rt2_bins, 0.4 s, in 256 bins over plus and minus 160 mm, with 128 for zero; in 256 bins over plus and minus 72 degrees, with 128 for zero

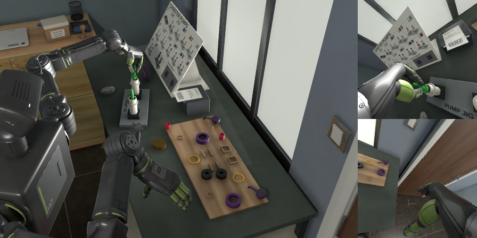R 425 -1 281, 0 0 -100, 100 0 0, 96, tips 15 -12 123, 21 106 124, 4 106 125, -13 107 122, -28 104 102. L 150 760 169, -11 9 -99, -64 -77 0, 2, tips 15 -37 124, 24 -54 126, 6 -55 125, -10 -42 56, -22 -41 51. Base. Camera 565 -705 1183, -11 75 -65, 99 15 0

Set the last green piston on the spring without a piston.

0 128 128 128 128 128 128 0 128 128 128 128 128 128 128 128 128 128 128 128 128 128 128 127 128 126 128 128 128 255 128 128 128 128 128 128 128 128 128 128 128 128 128 128 128 128 128 128
